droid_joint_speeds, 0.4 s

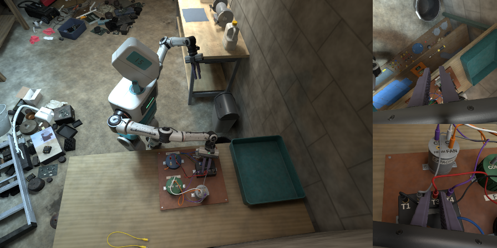R joints 93 -7 -122 29 83 -91 112, 658 -206 90, 16 -62 -77, -97 -24 -1, 20. L joints 76 102 -38 119 -58 87 122, 354 365 320, 45 -36 -82, 89 18 41, 20. Torso joints 377. Base. Camera 637 -676 1411, -16 49 -86, 92 39 6

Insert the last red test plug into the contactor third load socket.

[0.18, -0.20, 0.14, -0.10, 0.02, -0.26, -0.04, 0.84, 0.00, 0.00, 0.00, 0.00, 0.00, 0.00, 0.00, 0.84, 0.000, 0.000, 0.000, 0.000]
